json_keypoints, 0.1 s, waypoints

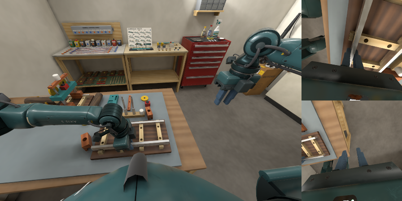R 378 -323 237, 0 0 -100, -2 -100 0, 30. L 317 61 60, -3 -15 -99, 100 -3 -3, 10. Base. Camera 112 -9 512, 73 -7 -67, -10 -100 0
{"right": {"points": [378.3, -323.2, 357.3, 378.2, -298.0, 237.4, 377.4, -347.5, 237.2]}, "left": {"points": [320.2, 79.2, 179.0, 331.6, 60.5, 60.1, 301.7, 61.3, 60.9]}, "base": [0.0, 0.0, 0.000]}

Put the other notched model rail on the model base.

{"right": {"points": [377.4, -323.0, 357.4, 378.1, -297.9, 237.5, 377.2, -347.5, 237.3]}, "left": {"points": [320.8, 79.1, 175.4, 327.1, 60.6, 56.5, 307.1, 61.1, 57.1]}, "base": [-0.4, -0.8, 0.000]}
